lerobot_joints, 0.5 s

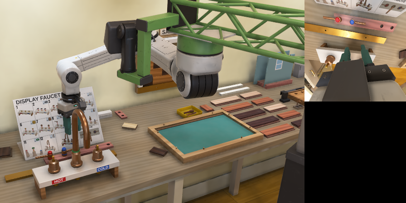R joints 28 94 -104 96 -87 76 -113, 771 168 951, 0 1 -100, 1 -100 -1, 35. Torso joints 435. Base. Camera -320 948 1670, 60 -68 -41, -74 -67 3
{"j1.pos": 27.6, "j2.pos": 94.2, "j3.pos": -103.9, "j4.pos": 96.3, "j5.pos": -87.0, "j6.pos": 75.6, "j7.pos": -112.8, "grip.pos": 38, "t1.pos": 435.1, "forward.pos": 0.0, "left.pos": 0.0, "turn_left.pos": 0.0}

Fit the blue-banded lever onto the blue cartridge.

{"j1.pos": 23.0, "j2.pos": 89.9, "j3.pos": -105.3, "j4.pos": 81.7, "j5.pos": -87.8, "j6.pos": 74.9, "j7.pos": -144.7, "grip.pos": 38, "t1.pos": 435.1, "forward.pos": 0.0, "left.pos": 0.0, "turn_left.pos": 0.0}
